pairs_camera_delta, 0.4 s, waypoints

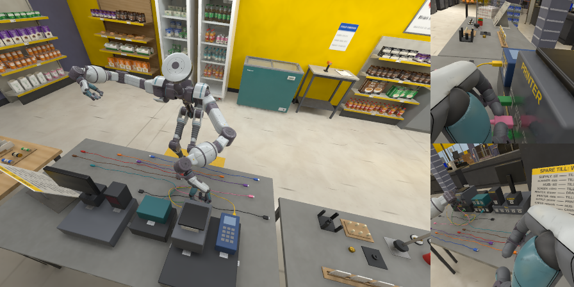R -883 -359 1284, 70 49 51, 6 68 -73, 8, tips 24 38 133, 26 78 136, 9 55 93. L -85 355 934, -6 100 5, -100 -6 1, 3, tips 23 -41 134, 27 -72 136, 9 -56 79. Base. Camera 1013, 9 -74 -67

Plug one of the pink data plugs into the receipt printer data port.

R: position x=+0 y=+1 z=+0 grip=+1 thumb thumb_x=+0 thumb_y=+0 thumb_z=+0 index index_x=+0 index_y=+0 index_z=+0 middle middle_x=+0 middle_y=+0 middle_z=+0 | L: position x=-3 y=+7 z=-6 rotation rx=+0.0 ry=+0.1 rz=+0.1 grip=-3 thumb thumb_x=+4 thumb_y=-26 thumb_z=-15 index index_x=+6 index_y=+24 index_z=-16 middle middle_x=+0 middle_y=+0 middle_z=+0 | base forward=+0 left=+0 turn_left=+0.0
